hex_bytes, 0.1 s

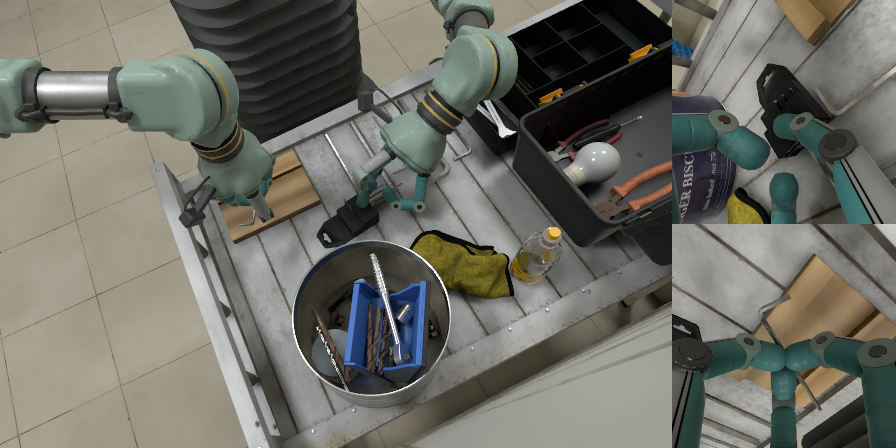R -187 586 324, 2 100 0, -53 1 85, 0, tips 0 -7 132, 7 4 132, -7 4 132. L -28 607 329, -66 62 -43, -26 35 90, 9, tips 0 0 146, 16 -10 109, -16 -9 108. Base. Camera 643, -11 90 43, 99 12 0

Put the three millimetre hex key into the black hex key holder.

7F87B07EE7F67EE8D3FFF800800800800800800800800800800800800800800800D81800800800800800800800800800800800800
